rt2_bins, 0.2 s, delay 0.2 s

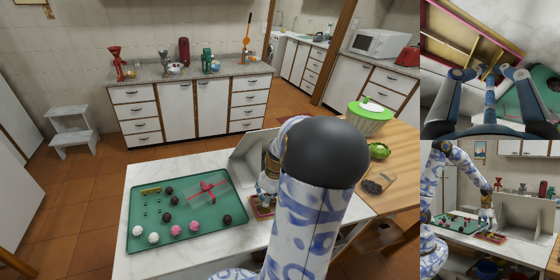R 395 -174 37, 2 -1 -100, 4 100 -1, 12, tips 0 -15 147, 11 7 146, -11 7 147. Base. Camera 24 131 651, 77 -19 -61, -24 -97 0

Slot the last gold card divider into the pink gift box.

0 128 128 139 128 128 127 214 128 124 128 132 130 128 124 130 128 128 128 128
